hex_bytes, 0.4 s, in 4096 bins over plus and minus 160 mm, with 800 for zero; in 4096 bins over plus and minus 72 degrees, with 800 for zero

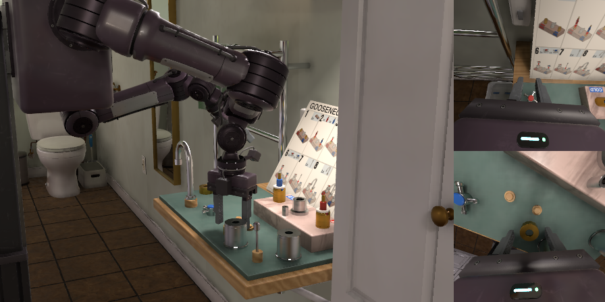R 9 478 1279, 0 100 0, 83 0 -56, 65. L 57 352 1643, 62 75 24, 36 0 -93, 25. Base. Camera 522, 0 23 97, 100 1 0

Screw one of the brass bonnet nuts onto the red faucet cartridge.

8058018AF80080080069D8007FC803800800800C4F800800800
